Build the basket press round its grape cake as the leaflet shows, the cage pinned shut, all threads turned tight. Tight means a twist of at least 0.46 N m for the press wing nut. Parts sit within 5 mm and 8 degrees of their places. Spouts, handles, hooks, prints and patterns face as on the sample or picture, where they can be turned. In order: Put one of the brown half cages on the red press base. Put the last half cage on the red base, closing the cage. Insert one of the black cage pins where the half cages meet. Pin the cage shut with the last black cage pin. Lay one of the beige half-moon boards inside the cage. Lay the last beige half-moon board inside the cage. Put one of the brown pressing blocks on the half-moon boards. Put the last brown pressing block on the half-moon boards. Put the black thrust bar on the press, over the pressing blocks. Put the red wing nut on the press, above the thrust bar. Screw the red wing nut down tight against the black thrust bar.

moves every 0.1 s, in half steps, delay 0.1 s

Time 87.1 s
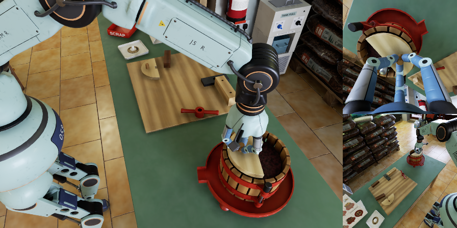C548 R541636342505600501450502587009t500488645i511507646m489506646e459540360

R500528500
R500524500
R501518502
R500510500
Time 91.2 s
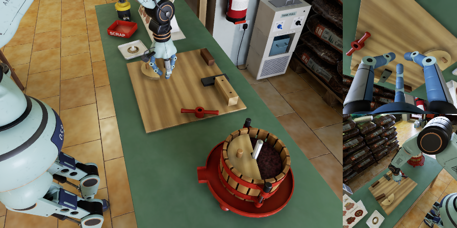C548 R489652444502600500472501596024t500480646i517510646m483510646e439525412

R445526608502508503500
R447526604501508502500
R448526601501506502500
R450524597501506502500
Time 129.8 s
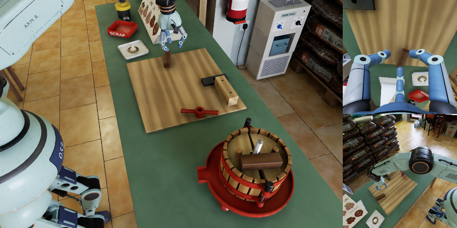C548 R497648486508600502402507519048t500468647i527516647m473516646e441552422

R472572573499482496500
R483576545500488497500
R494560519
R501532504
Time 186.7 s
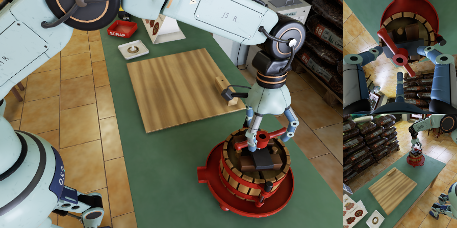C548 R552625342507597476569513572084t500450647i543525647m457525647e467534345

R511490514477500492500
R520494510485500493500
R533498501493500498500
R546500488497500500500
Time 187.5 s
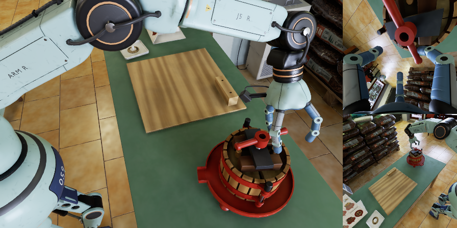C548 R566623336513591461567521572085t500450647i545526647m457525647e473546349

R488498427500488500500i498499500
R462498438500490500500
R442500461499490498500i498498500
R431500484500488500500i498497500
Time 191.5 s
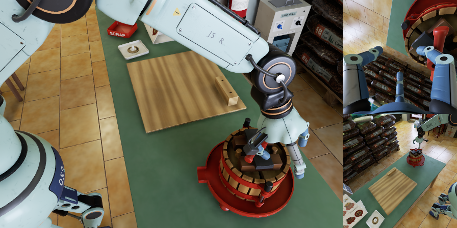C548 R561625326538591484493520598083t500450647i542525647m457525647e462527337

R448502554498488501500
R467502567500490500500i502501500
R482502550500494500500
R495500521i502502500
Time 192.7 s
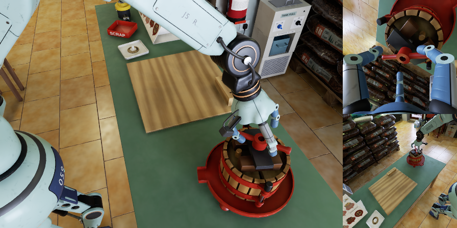C548 R552626342539591488483520596084t500450647i545524646m457525647e455519343

R563502548500488500500
R571502519500488500500
R574502493502490499500i498501500
R564500465502490499500
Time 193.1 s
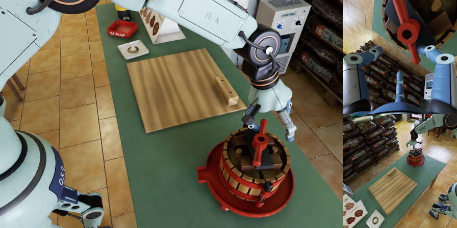C548 R566626350539591491475520595084t500450647i544525646m457525647e463528346

R547500446500488497500
R523500433499488498500
R498502430499490498500
R471502437500490500500i501498500
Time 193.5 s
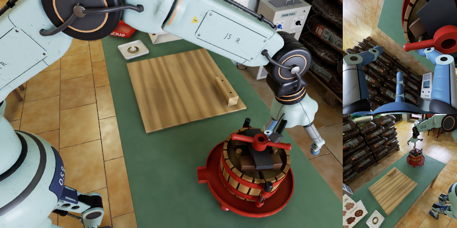C548 R574626338540591494467520592083t500450647i541527646m457525647e468535340

R448502449500488500500
R435502476499488498500i502497500
R430502502500490500500i501499500
R436502525499494506500i502501500
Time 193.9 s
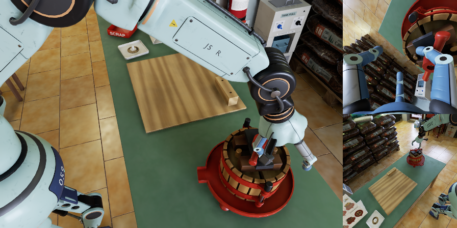C548 R563626330541591498460520589082t500450647i542524646m457525647e463527335

R453502537501498512500
R475506536503514525500i502502500
R490512530506534538500
R497514517509558543500
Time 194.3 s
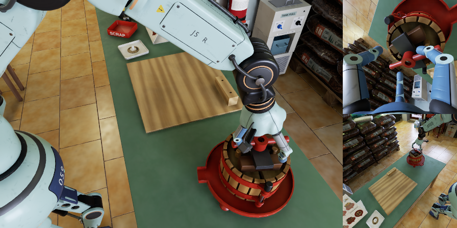C548 R553627337529596497463514592083t500450647i543524646m457525647e459522338

R499514506512574541500
R494510495513584528500
R486504488512588516500i500502500
R483498487508576507500
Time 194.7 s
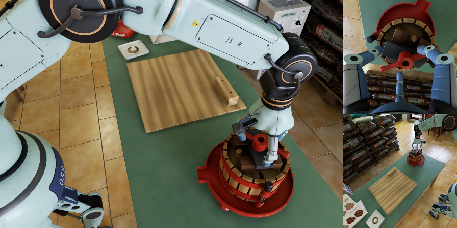C548 R552630338503600498516502599084t500450647i544525646m457525647e468535338

R486496491502558503500
R492498496501534502500
hold
R500500500500502500500
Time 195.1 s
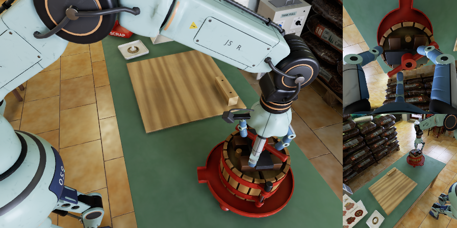C548 R549629336500600500551500586084t500450647i544525646m457525647e468534337

R500500500i499500500
hold
R497500500500512500500
R493500500500528500500
R491500502500536500500
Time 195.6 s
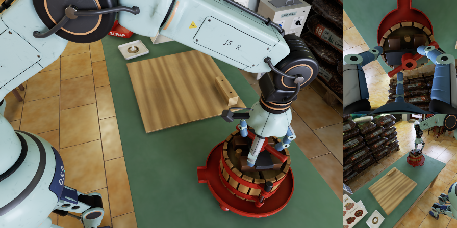C548 R549629336500600500556500583085t500450647i544525646m457526647e468534337

R492500503500536500500
R495500504500530500500m500498500
R497502502500522500500m500497499
R497502502500518500500i499500500m500496499
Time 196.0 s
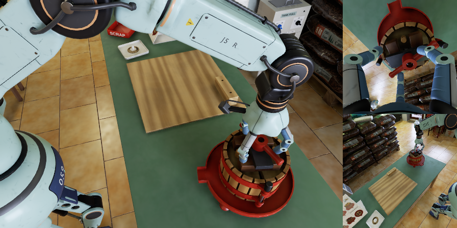C548 R547629337501600499574500567085t500450647i544525646m457527647e467533337

R497502502500516500500
R497504502500516500500m500495500
R497504502500516500500m500494500
R498504501501518502500
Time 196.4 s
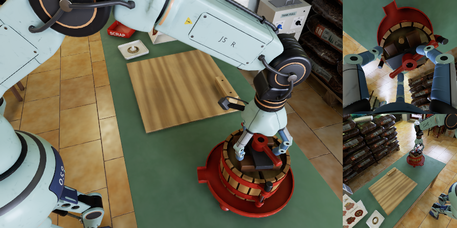C548 R547629338501600499582500558085t500450647i543523646m456528646e466532338

R498504501501518502500i499503500m501493500
R497504502498518501500i499504501m501492501
R497504502498518501500i499505501m501491501
R498504501500514500500i499506501
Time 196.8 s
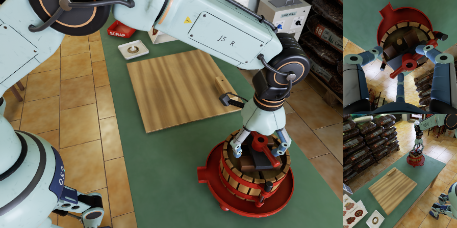C548 R546629338501600499588500548085t500450647i543522646m455529646e466532338

R497504500501510502500i499507500m502489500
R497504500500510503500i500508500
Ri500509500m502488500
R499506498500508500500i500510500m502487500
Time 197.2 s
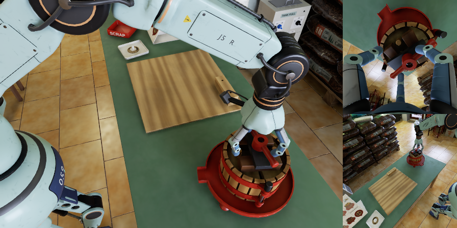C548 R546629339501600499591500542085t500450647i543521647m456529647e466532338

R499506498500510500500m503486499
R498506501501510502500i499511500m503485499
R498504501500510503500i499512500
R502500499500498500500m503484499
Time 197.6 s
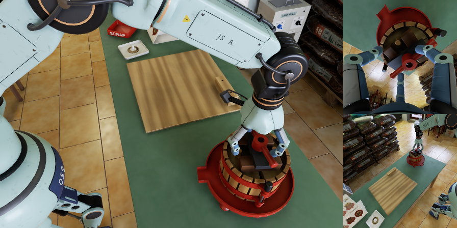C548 R546629339501600500592499539085t500450647i543521647m456528646e466531338

Ri499513500
R499502498500502500500i499514500m503485499
R499502498
Ri500514499m504485499
R500500497500502500500i500514499
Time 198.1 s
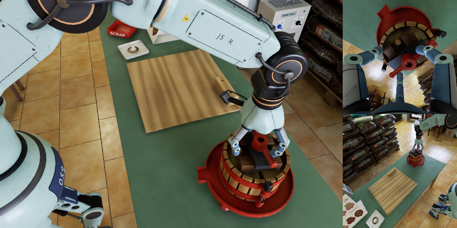C548 R546629339502600499591499542084t500450647i543523647m456526647e466531338

R500496497500498500500i500515499
R500488497500496500500m504485499
R502474499
R494452499
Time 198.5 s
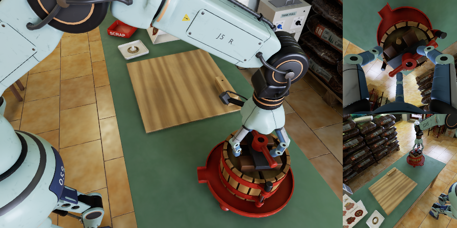C548 R546628339502600499589499546085t500450647i544526647m456524647e465531338

R483432500i500501500m502501500
R467420499i500491501m498510501
R452420498i500490501m497512501
R446432498i500492500
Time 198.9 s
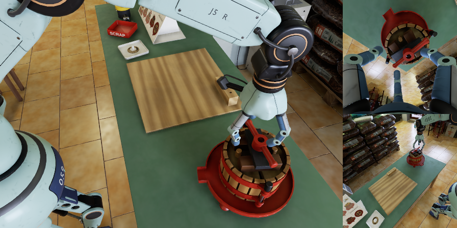C548 R543615338502600499589498545083t500450647i543533646m459516646e459523338

R460452497m499504500
R479472498
R493490500m500501500
hold
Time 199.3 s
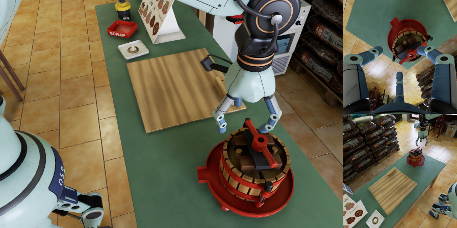C548 R534604338502600499589498545084t500450647i543525646m457524647e450514338

hold
hold
hold
hold
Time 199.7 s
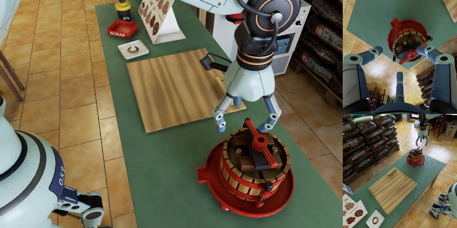C548 R534603338502600499589499545084t500450647i543525646m457525647e450514338

hold
hold
hold
hold
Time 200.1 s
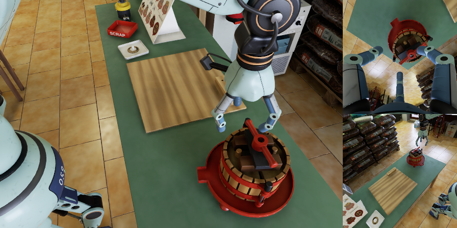C548 R534603338502600499589499545084t500450647i543525646m457525647e450514338

hold
hold
hold
hold
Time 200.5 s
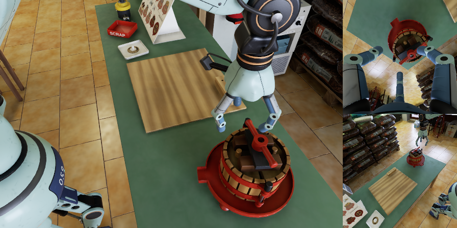C548 R534603338502600499589499545084t500450647i543525646m457525647e450514338

done
